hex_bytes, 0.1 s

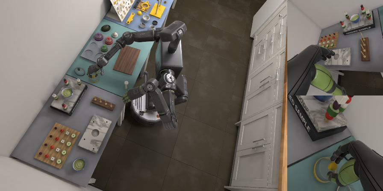R -264 1538 863, 1 100 -1, -99 1 -16, 27, tips 15 25 124, 24 68 125, 7 68 125, -10 40 66, -21 39 60. L 72 1207 530, 0 100 1, 98 0 17, 96, tips 15 12 123, 21 -106 124, 4 -106 125, -13 -107 122, -28 -104 102. Base. Camera 1593, 11 91 41, 99 -12 0

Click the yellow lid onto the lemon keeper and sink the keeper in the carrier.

800800800800800800C4F7FD8448008007C18008007CC801800800800800800800800800800800800800000800800800800800800800800800800800800800800800800800800
